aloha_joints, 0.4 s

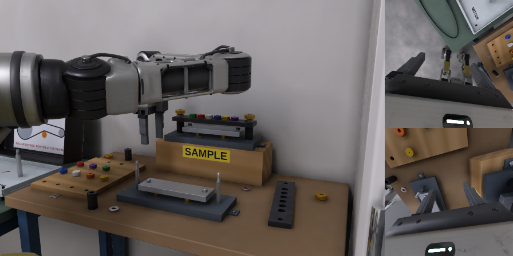R joints 112 81 -107 113 -85 93 -18, 371 -379 117, 1 0 -100, 76 -64 1, 68. L joints 121 46 -95 112 -63 98 -113, 367 167 244, 0 0 -100, 0 -100 0, 110. Torso joints 401. Base. Camera -589 -239 347, 94 -25 -21, -26 -97 0
[2.120, 0.799, -1.658, 1.952, -1.101, 1.712, -1.971, 1.00, 1.956, 1.407, -1.871, 1.968, -1.490, 1.618, -0.316, 0.62, 0.401, 0.000, 0.000, 0.000]

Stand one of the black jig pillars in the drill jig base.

[2.120, 0.799, -1.659, 1.951, -1.101, 1.712, -1.972, 1.00, 1.898, 1.248, -1.864, 1.803, -1.474, 1.562, -0.331, 0.38, 0.401, 0.000, 0.000, 0.000]
